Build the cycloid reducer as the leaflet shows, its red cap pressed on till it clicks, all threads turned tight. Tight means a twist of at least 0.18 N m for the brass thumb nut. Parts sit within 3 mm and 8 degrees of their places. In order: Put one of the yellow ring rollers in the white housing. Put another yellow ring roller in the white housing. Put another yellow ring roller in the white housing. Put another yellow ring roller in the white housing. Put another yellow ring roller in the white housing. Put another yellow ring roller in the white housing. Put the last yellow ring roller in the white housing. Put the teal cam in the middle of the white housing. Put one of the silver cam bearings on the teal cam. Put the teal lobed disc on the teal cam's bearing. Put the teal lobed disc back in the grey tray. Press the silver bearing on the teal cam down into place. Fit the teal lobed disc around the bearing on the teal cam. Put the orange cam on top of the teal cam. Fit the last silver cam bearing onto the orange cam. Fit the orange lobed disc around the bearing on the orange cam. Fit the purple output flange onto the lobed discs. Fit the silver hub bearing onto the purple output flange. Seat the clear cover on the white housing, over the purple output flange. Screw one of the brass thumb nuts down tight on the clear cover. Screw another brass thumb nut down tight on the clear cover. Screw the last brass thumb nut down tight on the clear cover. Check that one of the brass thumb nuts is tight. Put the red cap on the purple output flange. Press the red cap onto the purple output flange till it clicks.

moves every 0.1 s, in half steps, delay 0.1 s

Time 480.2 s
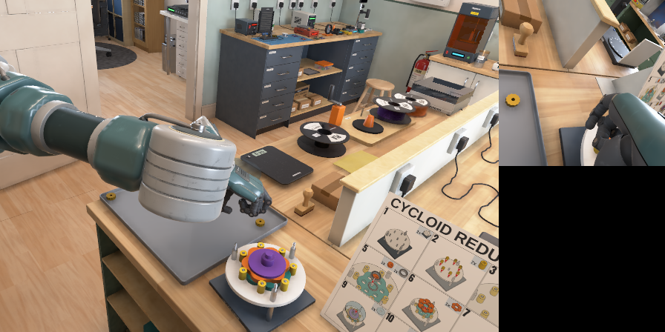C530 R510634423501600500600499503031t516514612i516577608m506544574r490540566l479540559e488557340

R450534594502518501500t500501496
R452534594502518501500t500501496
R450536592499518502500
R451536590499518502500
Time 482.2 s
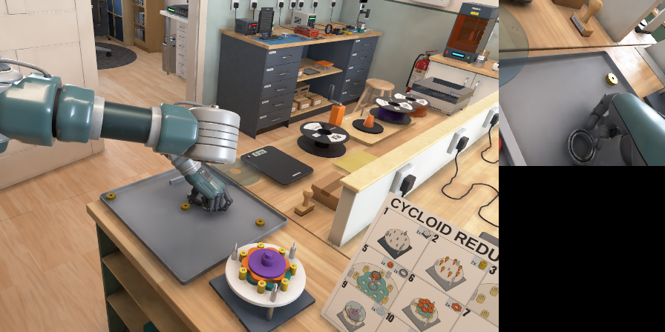C530 R489665462499600500597501475031t516515607i516578608m506544574r490540566l479540559e490575401

hold
Rt500505499i500495500
hold
Ri501495500
Rt501504500i501495500
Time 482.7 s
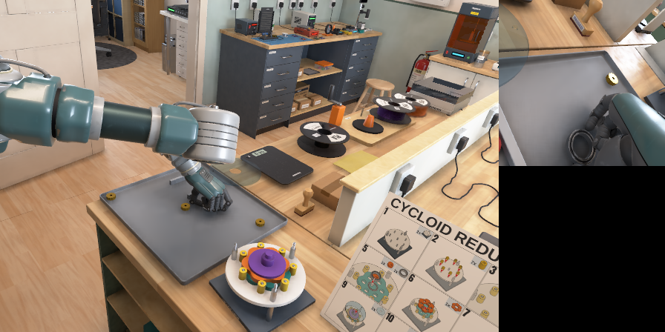C530 R489665462499600500597501475026t516518607i516575608m506544574r490540566l479540559e490576401

Ri501495500
Rt500499500i500499500
Rt500501499i500498499m500500499r500500499
Rt500504498i501496498m500500497r500500497l500500497
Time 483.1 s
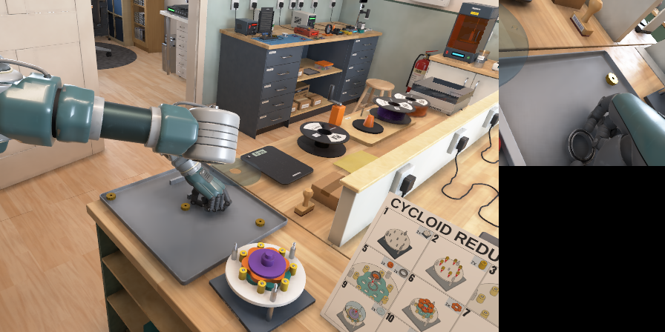C530 R489665462499600500597501475023t517520607i517572608m506544574r490540566l479540559e490576401

Rt500506499i501495498
Rm500500497r500500497
R499486498t500506499i500493498m500500497r500500497l501501498
R503462490m500500497l501501498
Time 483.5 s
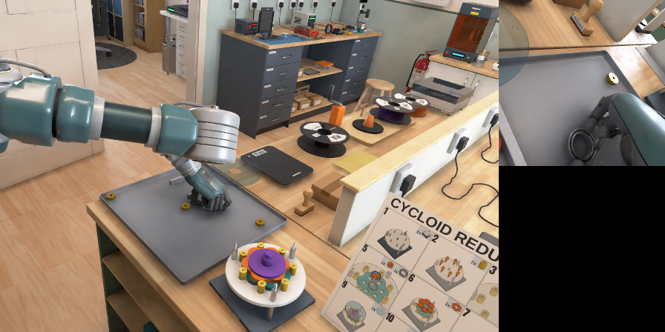C530 R489665462499600500597501475022t516521606i517571607m506544571r490540563l478540556e490576401

R510446472m500500497r500500497l501501498
R523442444
R533446422t501506498m500500497r500501497l500500498
R543454410
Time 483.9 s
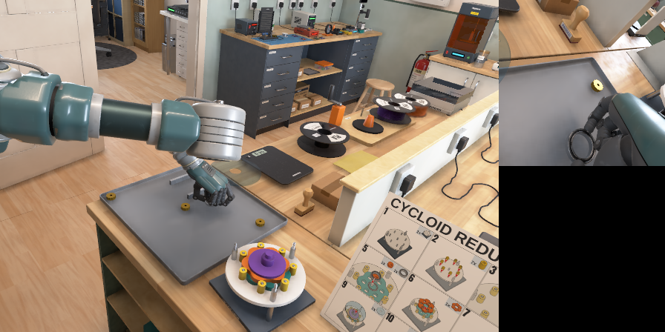C530 R492656457499600500597501476021t516521607i517571607m506544567r490540560l479541554e493570393

R543460409m500500497r500501498l500500498
R543462409e502466394
R543462408e493468388
R542462406i501493498m500501498r500501499l500501499e486474385
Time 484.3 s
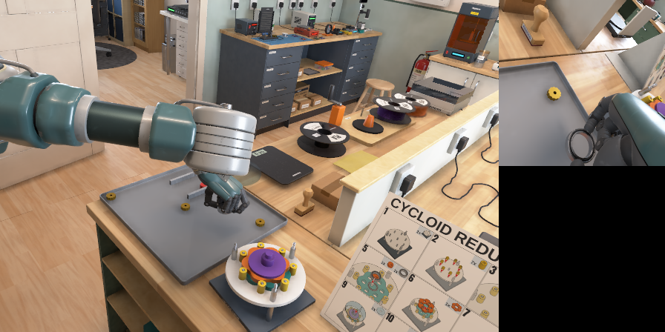C530 R502647438499600501597501476021t517522606i517571607m506544564r490541557l478541552e495562371

R542460406
R543462409
R545462409r499501499
R543462409
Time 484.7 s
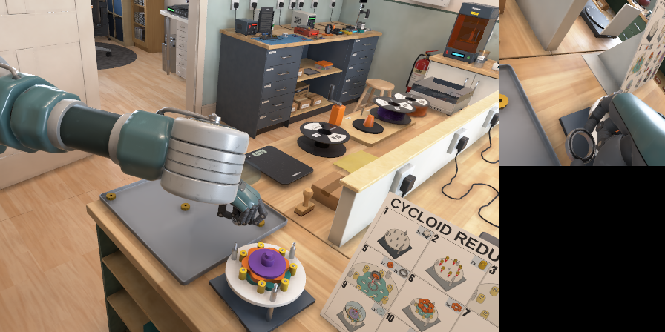C530 R511639419500600501597501476021t517522606i517571607m506545562r490542556l478542551e491558348

R543462409
R543466409
R538480419
R526502439
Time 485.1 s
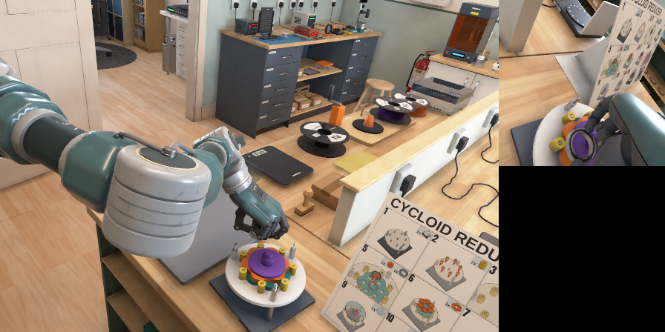C530 R521632400500600501597500476021t517522606i517571607m506545562r489542556l478542551e480559327

R514514465
hold
R499502498
hold
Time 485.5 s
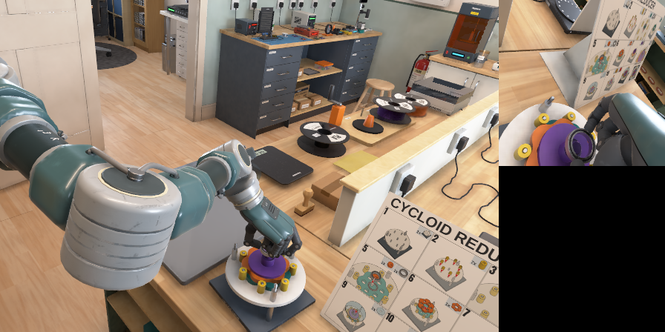C530 R525633391500600500597500476021t517522606i517571607m506545562r489542556l478542551e475560321

hold
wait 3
R498504499
R496510499
R496512499
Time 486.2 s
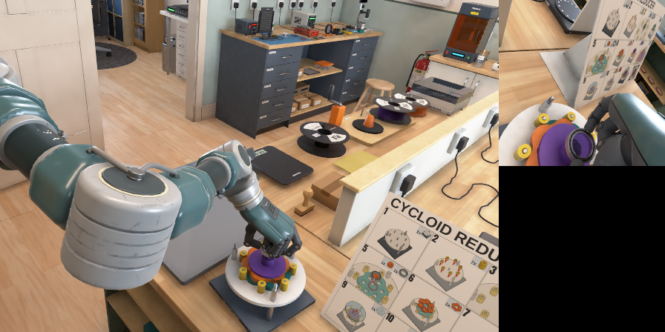C530 R525633391500600500597500476021t517522606i517571607m506545562r489542556l478542551e475560321

R496512499501500498500
R498512499
R496510499
R498508499
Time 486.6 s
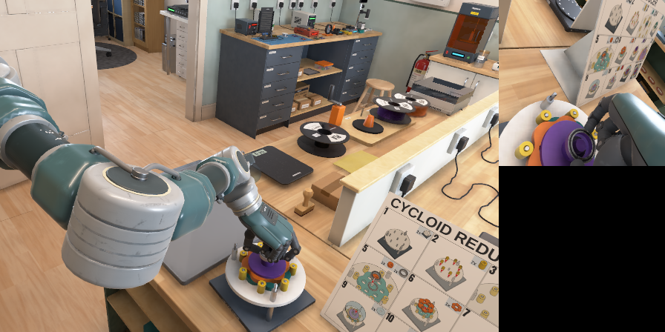C530 R525636390500600501597500475021t517522606i517571607m506545562r489542556l478542551e475561321

R498508499
R498506499
hold
R496498501
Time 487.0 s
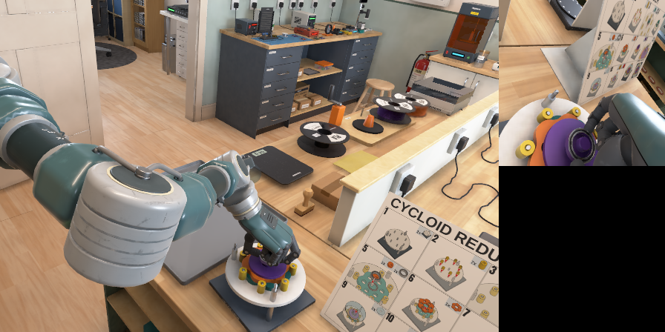C530 R526638390501600500597500475021t517522606i517571607m506545562r489542556l478542551e476561322

hold
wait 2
R498502499
R498504499
R500506500
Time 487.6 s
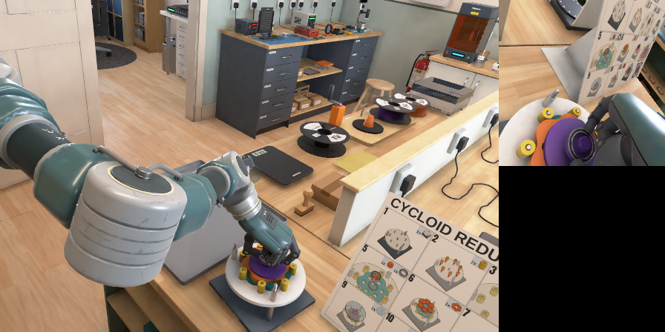C530 R526639390501600501597500475021t517522606i517571607m506545562r489542556l478542551e476561322

R501506498t499506498r500501500
R499506498
R498506499
R498506499
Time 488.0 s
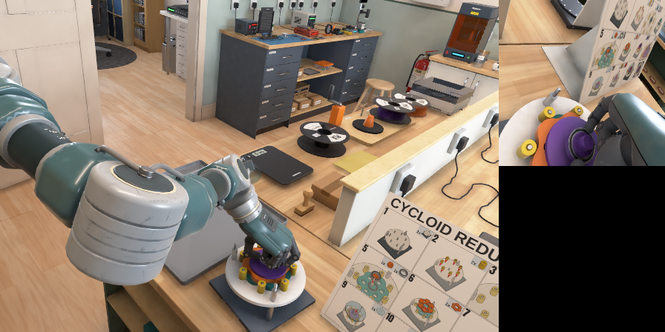C530 R526640390501600501597500475021t516522606i517571607m506545562r490543556l478542551e476561322

R498506499
hold
Rt500504499i501494499
Rt500505498i501493498
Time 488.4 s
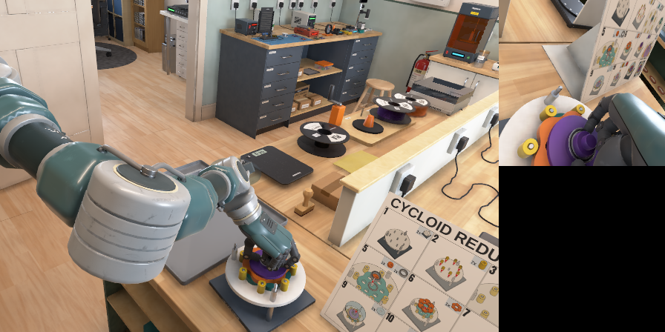C530 R526641390501600501597500475021t516522606i517571607m506545562r490543556l478542551e476561323

Ri501494499
Rt500504499i501495499
Rt500501500i500498500
Rt500499500i500501500
Rt500498500
Ri500502500
Rt499497500i499502500
Rt498495501i499506500m500499502r500499501l500499501
Rt499495501i499507500m500499506r500500503l500500503
Rt500495501i499507500m500500507r500499504l500499503
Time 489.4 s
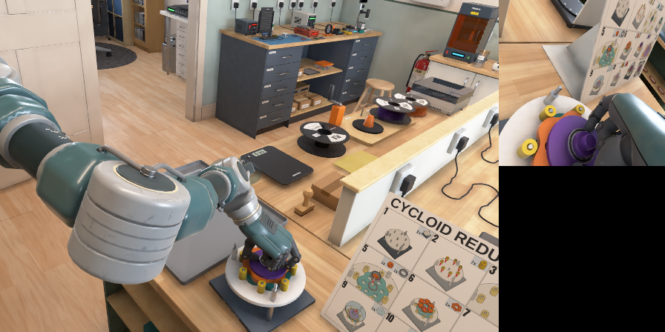C530 R526641390501600500597500475027t515518606i516574607m506545563r490543556l478542551e476561322

Ri500502500m500500506r501497505l501498506
R496500501t501496501i500499500m500500506r500498506
Rl500500503
Rr500501503l500500502
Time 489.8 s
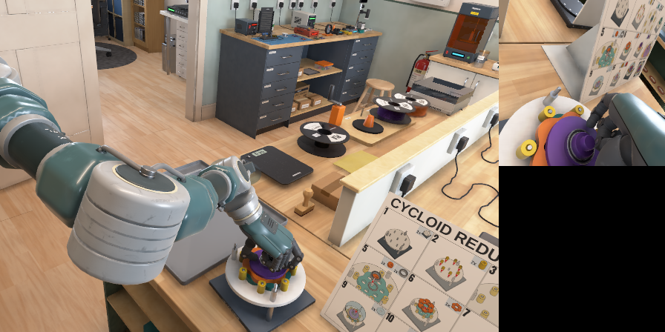C530 R526641390500600501597500475032t515515607i516580607m506544571r490540562l478539557e476561322

R496500501m500500503r500500502
R496496501
R496478501t501499500l501500501
R498456501t500500499
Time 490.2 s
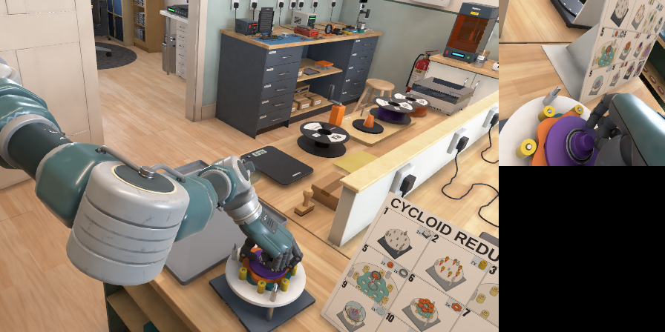C530 R526640390500600500597500475033t516513608i516579607m506544575r490540566l478539559e476561322

R496442501t500502499m500500499
R496442501t500503499
R498462501
hold
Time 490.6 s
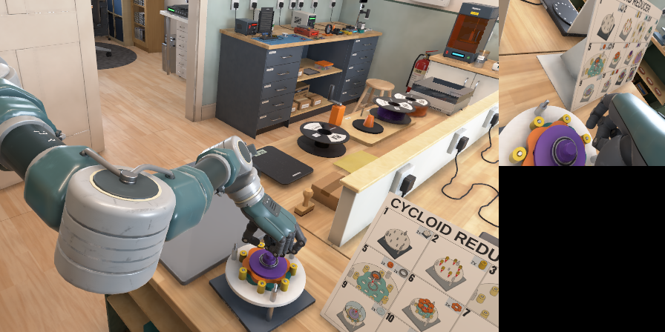C530 R526629390501600501597499475031t516515607i516579607m506544574r490540566l479539560e474561319

hold
hold
R496498499
Rt500498504i499503506
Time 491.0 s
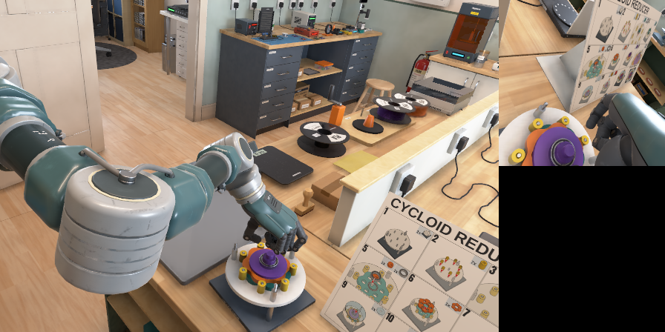C530 R526629390501600500597500475030t516516607i516579607m506544574r490540566l479539560e474560319

Rt503491512i498511514
Rt500482516i499521516
Rt497477511i500522509
Rt499482504i502513502
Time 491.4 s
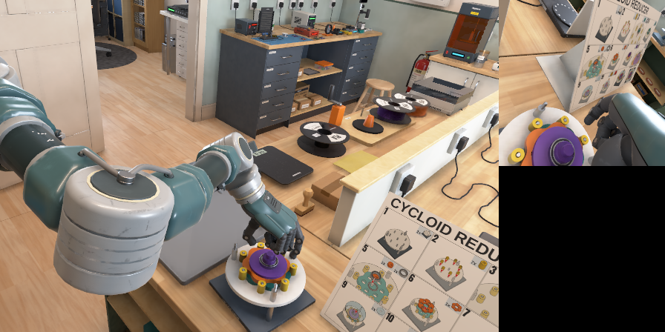C530 R526629390501600500597500475053t517503622i514597624m506544574r490540566l479539560e473560319

Rt500490500i501505499
Rt500496500
Rt499498500i500501500
hold
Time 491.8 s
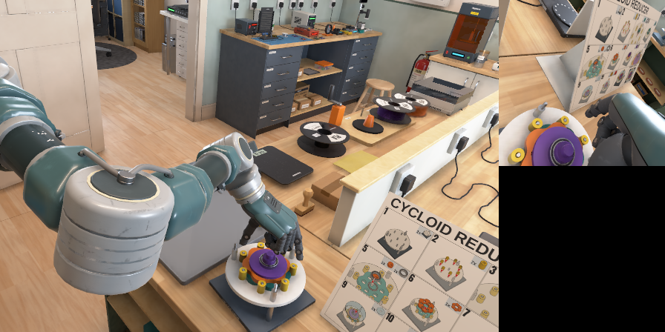C530 R526629390501600500597500475072t516488623i515606623m506544574r490540566l479539560e473560319

Rt500503501i500497501
R495486509t500511501i500488502
R492466521t500512501
R486466548500496500500t500506500
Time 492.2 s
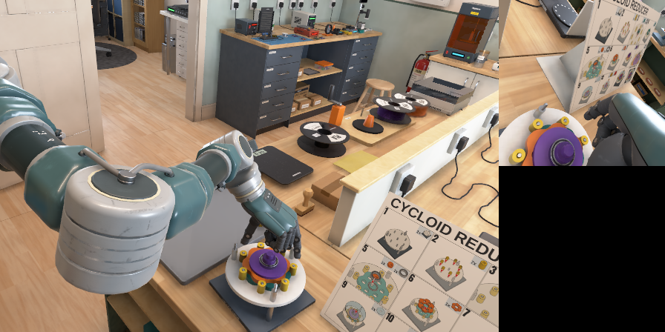C530 R526627391501600500597500475061t515495625i515598625m506544574r490540566l479539560e474560319

R476484581500494500500t500504500i500496500e543484554
R470504604500494500500t500504500i500496500e556478581
R468516609500494500500t500509501i500492501m500500497r500500498l500500498e558478594
R468520609500492500500t500503500i500498500m500499500r500500501l500499500e552482599
